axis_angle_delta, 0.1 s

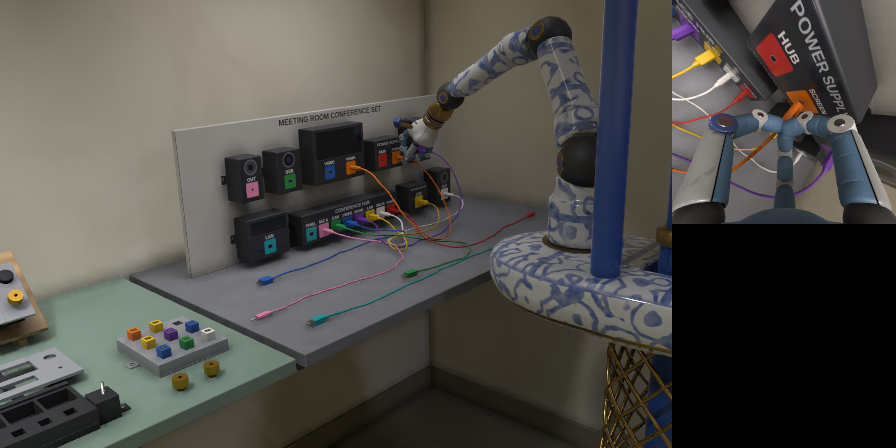R 700 -184 200, 68 -4 -73, 31 -89 33, 0, tips 0 -9 134, 4 3 130, -8 7 134. Base. Camera -556 1262 526, 71 -65 -26, -69 -73 -5

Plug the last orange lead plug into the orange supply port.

position: 0.8 0.0 0.0; rotation: 0.07 -1.00 0.05 0.2; gripper: 0.3; thumb: 0.0 1.5 -1.2; index: -1.4 -0.8 -1.2; middle: 1.9 -1.3 -1.8
base: 0.0 0.0 0.0
